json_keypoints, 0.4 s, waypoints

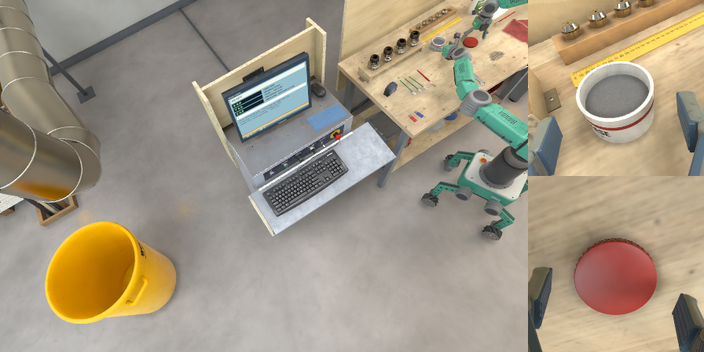R 545 -391 125, 0 0 -100, -80 -59 0, 100. L 675 -255 132, 65 -63 -43, -70 -72 1, 96. Base. Camera 471 1408 1545, 36 -27 -89, -79 -60 -14
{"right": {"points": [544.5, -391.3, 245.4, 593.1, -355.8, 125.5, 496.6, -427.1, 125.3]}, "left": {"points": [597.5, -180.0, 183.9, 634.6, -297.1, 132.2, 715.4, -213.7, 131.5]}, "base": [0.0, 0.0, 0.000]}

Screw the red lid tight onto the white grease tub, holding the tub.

{"right": {"points": [545.3, -391.4, 225.4, 592.2, -357.1, 105.2, 497.5, -425.8, 105.6]}, "left": {"points": [618.3, -203.4, 166.4, 655.6, -320.6, 115.9, 736.1, -238.9, 115.8]}, "base": [0.0, -0.3, 0.000]}
